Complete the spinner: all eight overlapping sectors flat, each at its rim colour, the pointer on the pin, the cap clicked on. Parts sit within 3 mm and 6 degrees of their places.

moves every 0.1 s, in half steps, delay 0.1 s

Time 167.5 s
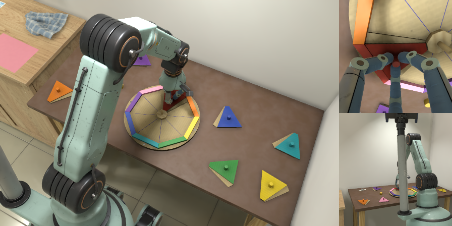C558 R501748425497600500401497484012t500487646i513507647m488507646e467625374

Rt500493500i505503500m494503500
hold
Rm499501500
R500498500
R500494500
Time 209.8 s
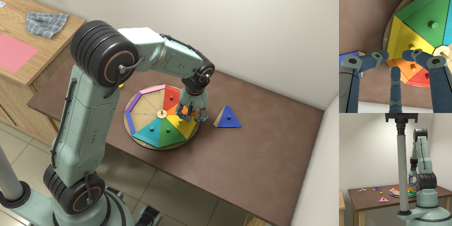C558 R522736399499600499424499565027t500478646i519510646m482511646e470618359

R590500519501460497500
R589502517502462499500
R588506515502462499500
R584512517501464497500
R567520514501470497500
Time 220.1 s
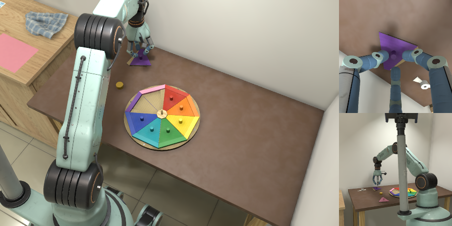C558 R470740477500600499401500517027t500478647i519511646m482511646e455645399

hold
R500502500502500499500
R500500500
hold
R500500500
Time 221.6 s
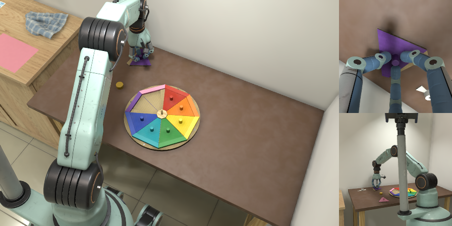C558 R469750479500600500401500514019t500484647i515509646m485509646e455650402

Rt500505500m504497500
Rt500505500i496498500m504498500
R500500500t500503500i496498500m504498500
Rt500503498i497498498m503498498
Rt500505496i493495495m507495495
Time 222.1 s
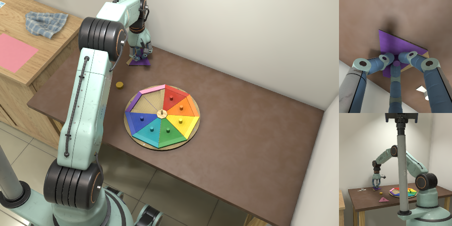C558 R469750479500600500401500514010t500489647i512507647m489507647e455650402

R500502500t500507496i491494494m510494494
hold
Ri492495496
Rm509496495
R500494500
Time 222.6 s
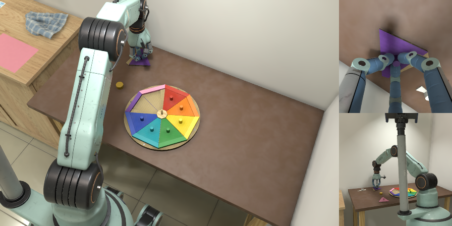C558 R469750479500600500401500514008t500489646i511506646m490506646e455650402

R500484500
R499464498500502500500
R501446491500508500500
R503438473499522498500
R505440456499540498500
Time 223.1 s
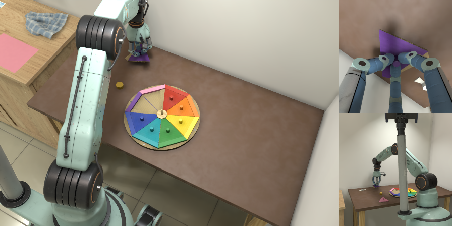C558 R470741478500600500402500519008t500489646i511507646m490506646e455646400

R506454439499558496500
R508476427499568496500
R507492425499570496500
R507498423499572496500
R508498421498572494500
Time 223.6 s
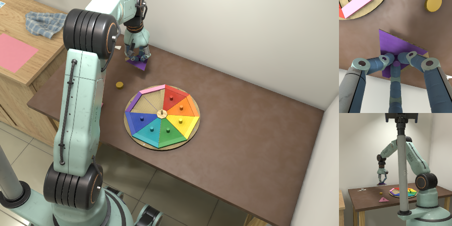C558 R471733460504600499428503570008t500489646i511507646m490506646e454631387

R508498421500572494500
R508500421502574493500
R508500421502574493500
R507500423502572493500
R508500423502574493500
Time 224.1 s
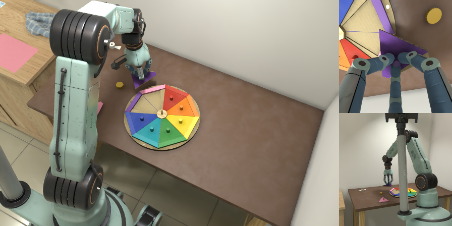C558 R473733436509600496496504600008t500489646i511507646m490506646e452619371

R508500423504572492500
R508502427504568492500
R506516439502556495500
R504530456502542495500
R503540478501522497500
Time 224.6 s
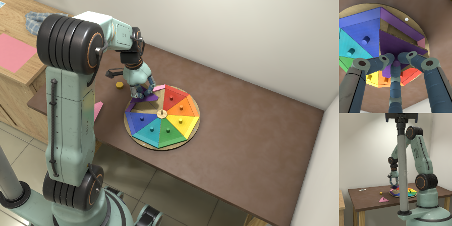C558 R475736418512599494550499587008t500489646i511507646m490506646e451614362

R499544492500508500500
R499532498
R500514500500500500500
hold
R500500500
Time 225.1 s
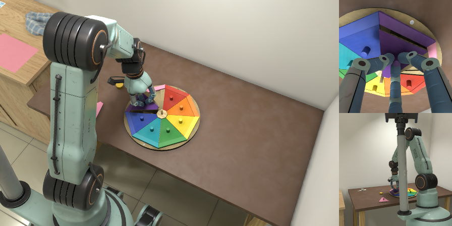C558 R475743417512599493553499585008t500489646i511507646m490506646e453616366

Ri491495495m508495495
hold
hold
R500504500500502500500
R502506499500504500500
R502510499
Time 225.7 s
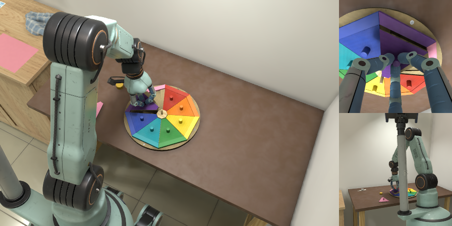C558 R475743417512599493553499585008t500489646i511507646m489506646e453616366

R500510500
R498510501
R496508499
R496506499501500502500
R496504499504500505500
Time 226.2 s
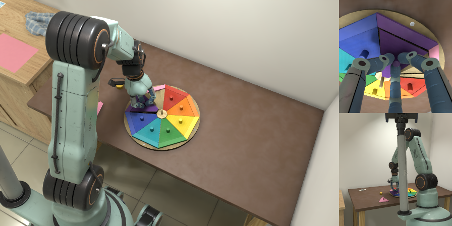C558 R475746417512599493554499584008t500489646i511507646m489506646e453617368

R499506498505500509500
R503506497507500513500
R504506499507500513500
R504504499506500511500
R501502497503500508500
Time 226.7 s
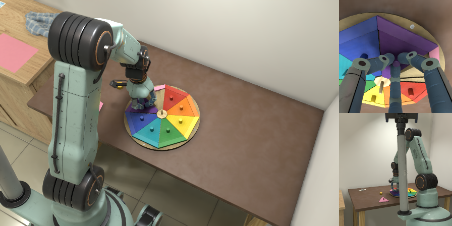C558 R475747417503600498554500584008t500489646i511507646m489506646e455617367

hold
hold
hold
Rt500503498i496497498m504497498
R500502500t500499500i499500500m501500500
Rt500498500i502501500m498501500
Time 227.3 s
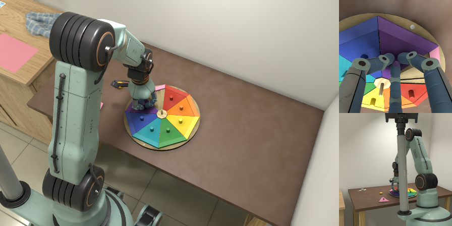C558 R475747416500600499554501584009t500489646i511507646m489506646e456617367

Rt500496500i504502500m496502500
Rt500491500i508504500m493504500
Rt500491500i508504500m493504500
Rt500494500i504502500m496503500
hold
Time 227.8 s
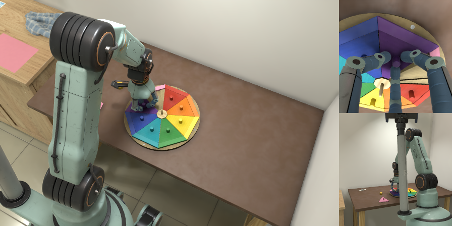C558 R475748416500600499554501584023t500481646i518510646m483509646e456617367

R502498499
R502492499
R500484500
R496468499500498500500
R487454500500492500500i500500501
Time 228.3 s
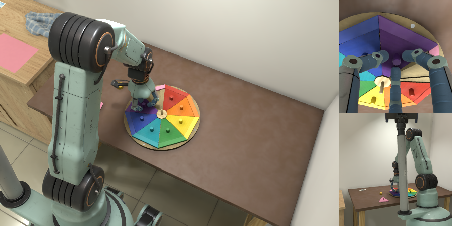C558 R475745416500600499554501584027t500479646i519511646m482511646e454615364

R465456498500474500500
R439466494500456500500
R415482494500440500500
R398494494500430500500
R394498493501426502500
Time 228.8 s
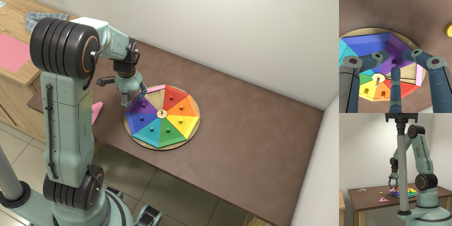C558 R462736416501600500526500597027t500479646i519511647m482511646e449611357

R393500492499424503500
R395506491499426503500
R397512492501428502500
R417522494501442502500
R439530496499458503500
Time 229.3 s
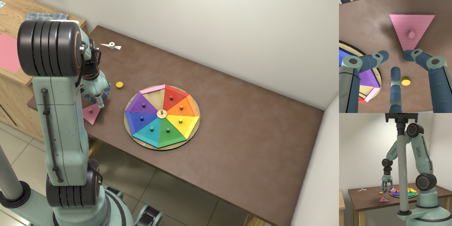C558 R434737414501600500458500591027t500479646i519511647m482511646e443611356

R465524498499476503500
R487512500501490502500
hold
hold
hold
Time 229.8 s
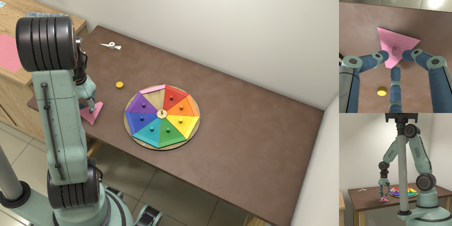C558 R425742413500600500440500580027t500479646i519511647m482511646e441612361

R502508499
R502514499
R502522499
R500528500
R500526500
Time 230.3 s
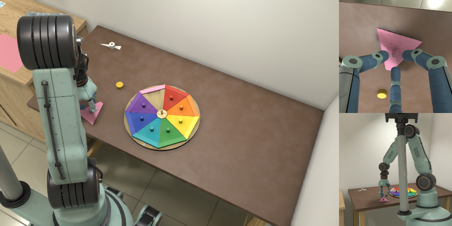C558 R425745413500600500440500580027t500479646i519511647m482511646e441613363

R500522500t500504501i495497500m503498501
R500516500
R500510500t500505500i495497499m504498500
R500504500t500506500i495497500m505497500
Rt500506500i495497500m505497500
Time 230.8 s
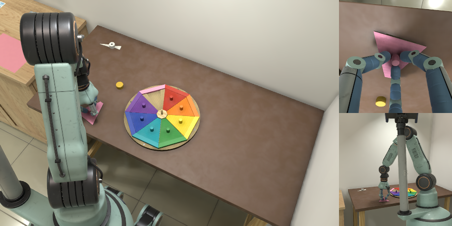C558 R425750413500600500440500580019t500483647i515508647m484509647e440615367

Rt500505500m505497500
Rt500504500m505497500
Rt500500499i499500499m503498499
Rt500505498i494496497m505497497
R500502500t500507496i491495495m507495495
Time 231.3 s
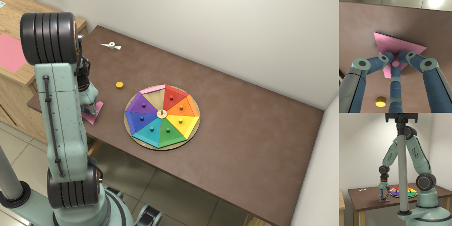C558 R425750413500600500440500580010t500487648i512507648m489507648e440615367

Rm507496496
hold
hold
R500494500i493495496
R500484500
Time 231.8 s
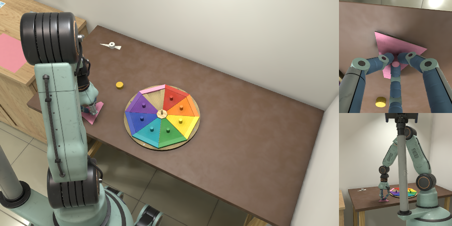C558 R425750413500600500440500580009t500488647i510507647m490506647e440616368

R503464501500502500500
R509446501499508498500
R525436506497526499500
R542440511497544499500
R559456515497560499500t500507497i491494495m508495495
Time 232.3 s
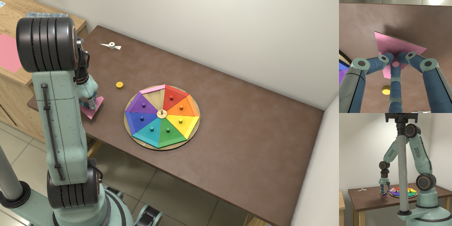C558 R428739414500600500447501585009t500488647i511506647m490506647e442612359

R573474519497572497500t500508496i490493494m509495494
R577490519494576496500t500507497i491493495m508495495
R577498519496578495500t500508496m509495495
R577502519498578494500t500507497m508495496
R576502517498576494500t500508496m509495495
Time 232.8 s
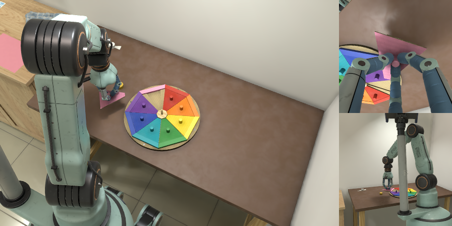C558 R447733418501600496511504599008t500488647i511506647m490506646e446611357

R577502519497576492500t500506497i493495496m507496497
R577500519497576492500
R577500519497578491500t500507497i492494495m508496496
R576500517497578491500t500506497i493495496m507496496
R574502518499574490500t500507497i492494496m508496496
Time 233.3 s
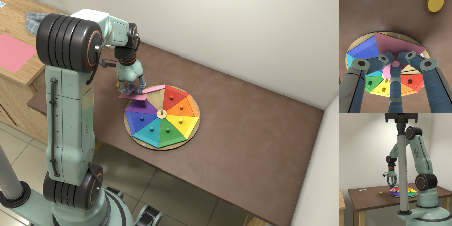C558 R470733423502600491579504561009t500488647i511506647m490506647e452616365

R572504517499572490500t500508496i491494495m509495495
R558516513499560492500t500509496i490493494
R542530511500542494500
R521540505501522496500t500507497i491494495m508495496
R507542502501508497500t500506497i493495496m507496496
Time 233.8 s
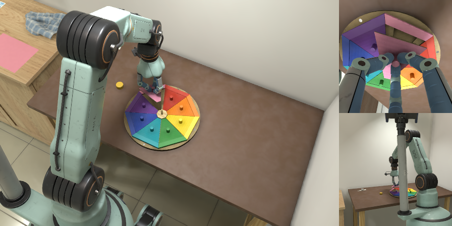C558 R485737427503599488599498512008t500488647i510506647m490506647e459621373

R500532500
R500516500
hold
hold
hold
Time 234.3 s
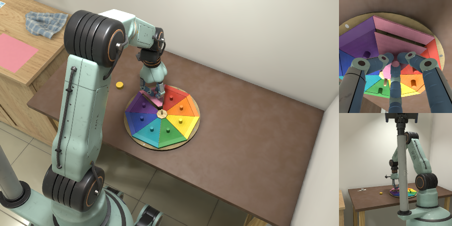C558 R486743427504599488599498510009t500488647i511506647m490506646e459623375

R500502500
R500506500502502499500
R499510498
R499510498
R500510500
R501508502
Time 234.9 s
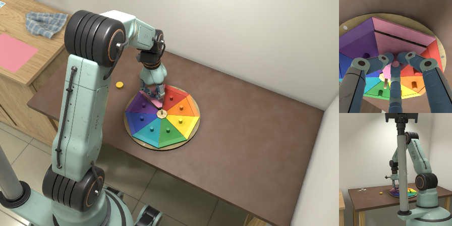C558 R486745427504599489600497509009t500488647i511506647m490506646e460623375

R499506503503500501500
R498504501505500502500
R499504498510500503500
R501506497514498504500
R501506497515500505500
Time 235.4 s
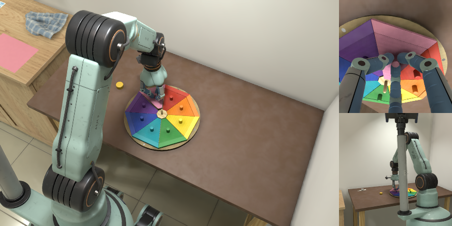C558 R486746427502600493600498509009t500488647i510506647m489506646e460623375

R501504497512500504500
R501502497507500502500
hold
hold
Rt500503498i497497498m503498498
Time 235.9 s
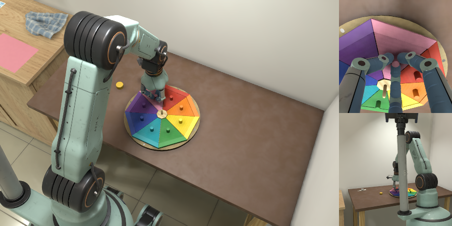C558 R486747426500600502600500509009t500488647i510506647m489506646e460621372

R500502500t500499500i499500500m501500500
Rt500498500i502501500m498501500
Rt500496500i504502500m496502500
R500500500t500491500i508505500m492505500
Rm493504500
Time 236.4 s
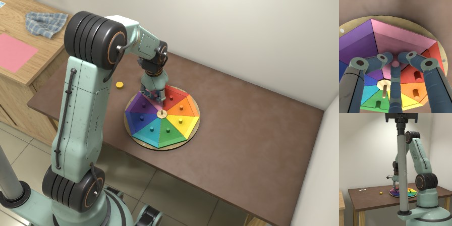C558 R486748426500600501600500509013t500486647i512507647m488507647e461622372

Rt500495500i505503500m496502500
hold
Rt500495500i505503500m495503500
R500494500
R500484500i504502500
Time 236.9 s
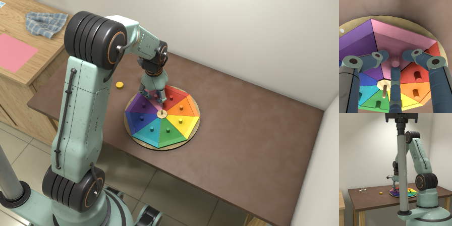C558 R486747426500600501600500509032t500476647i520512647m480512646e460621372

R499466503500498500500m498501500
R494454508500496500500
R483456523500488500500
R472464542500480500500
R461482556500472500500
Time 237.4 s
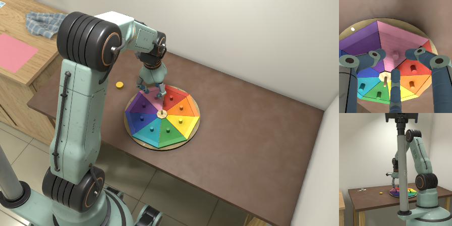C558 R484739429500600502599500514038t500473647i523513647m477513647e458619368

R456496567500468500500
R453500570500466500500
R451500571500464500500
R451500571500464500500
R451502571500466500500
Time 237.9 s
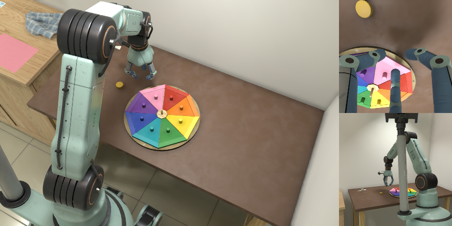C558 R472736446500600501590500543038t500473647i523513647m477513647e455623377

R452502573500466500500
R452500573500464500500
R453500570502464499500
R451500571502464499500
R451500571500466500500
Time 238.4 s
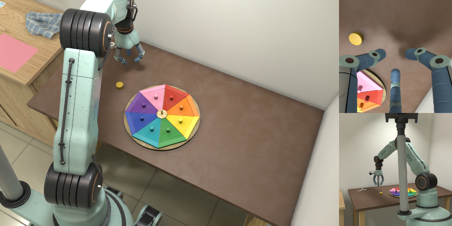C558 R459736466500600500571500570038t500473647i523513647m477513647e450633390

R451502571500464500500
R453502570501466502500
R451502571501466502500
R453510570502466499500
R454520567502466499500
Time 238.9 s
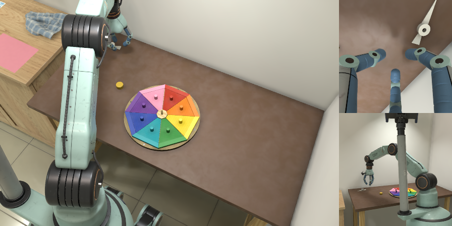C558 R445737488500600500541500591038t500473647i523513647m477513647e443653406

R464530553500472500500
R472536540500480500500
R485528522502490499500
R494514508
hold
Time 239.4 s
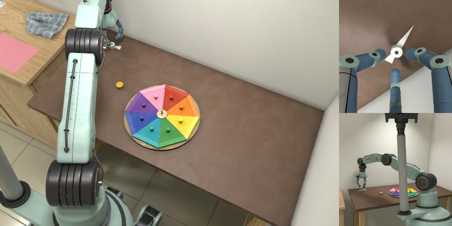C558 R438744499500600500523500597038t500473647i523513647m477513647e439669413

hold
R503506501
R503514501
R503522501
R503526501
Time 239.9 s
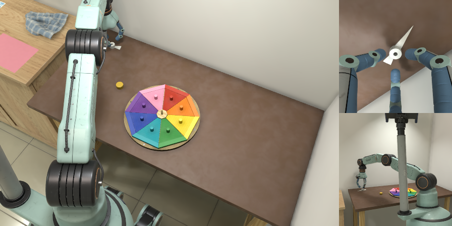C558 R438746499500600500523500597038t500473647i523513647m477513647e439670413

R502526499
R500522500t500506500i495497500m504498500
R500516500
R500510500t500506500i495497500m504498500
Rt500506500i495497500m504497500
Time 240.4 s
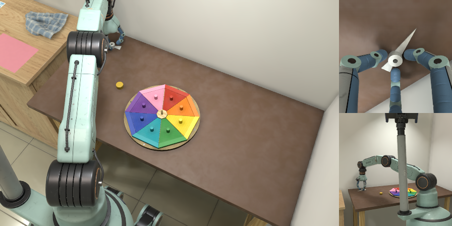C558 R438752499500600500523500597030t500478647i520511647m480512647e439672414

Rt500506500i495497500m504497500
Rt500501500i497498500m504497500
Ri500499499m505497500
Rm505497500
Ri500499499m505497500
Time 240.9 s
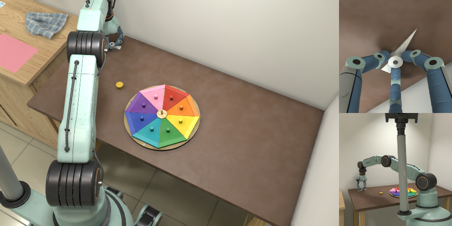C558 R438752499500600500523500597023t500480648i517511648m484510647e439672414

Rm503498499
Rt500506498i494496498m504497497
Rt500509496i490494495m508495495
Rt500510496i488493495m509494495
hold
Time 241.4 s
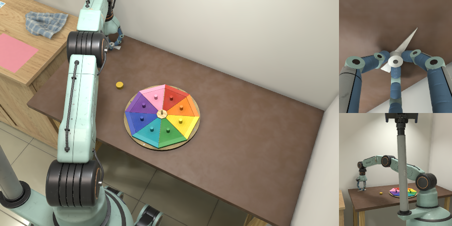C558 R438752499500600500523500597020t500482647i516510647m487508647e439672414

R500494500
R500486500i490492495
R501464497t500507497i492493495m507495496
R506444492500506500500t500505498i494494496m506496497
R518434472500520500500
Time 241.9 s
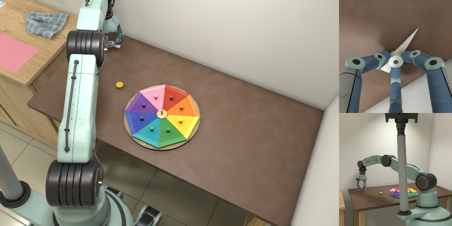C558 R438748499500600500523500597019t500482647i516511647m487508647e439670413

R531436451498536501500i493493496
R543450430498552501500t500506498i492493496
R551472416500562500500t500507497i491493495m507495496
R553488411499564498500t500508497i490492495m508495496
R554496408497566499500m509495495
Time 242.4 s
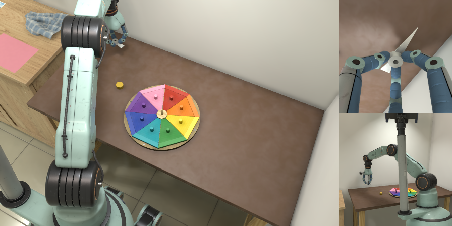C558 R449734482500600501563499578019t500481647i516510647m487508646e446641398

R554500408498566501500
R553500411498566501500
R555500410499566498500m508494496
R555500410499566498500
R553498411497566499500
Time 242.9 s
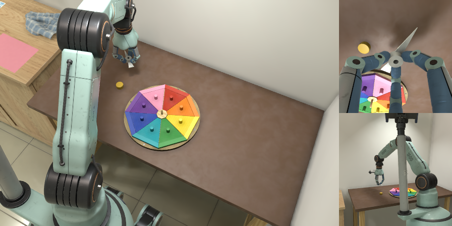C558 R462734459501600500595499532019t500482647i516510647m488508646e451628385

R553498411497566499500
R553500411499566498500
R555500410499566498500
R553500411499564498500
R555500410499566498500
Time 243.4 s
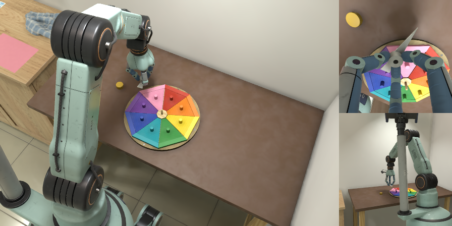C558 R476734434501600499596499471019t500482647i516510647m488508647e455618369

R553500411499566496500
R551500416499562496500
R543500431499550498500
R531504451499536498500i490491494
R516514473497520499500
